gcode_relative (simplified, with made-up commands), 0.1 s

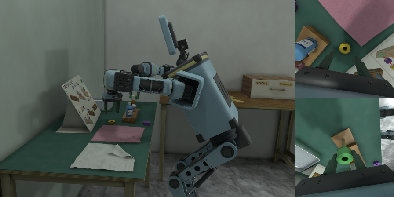R 506 -124 889, 0 30 -95, -100 0 0, 44. L 527 196 858, 8 -10 -99, 71 71 -1, 64. Base. Camera -195 1658 1316, 31 -93 -22, -95 -32 3

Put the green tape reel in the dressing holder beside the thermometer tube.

T1 G91 G1 X0.0 Y0.0 Z0.0 A0.0 B0.0 C0.0 S36.0
T2 G91 G1 X-0.3 Y-0.3 Z-4.4
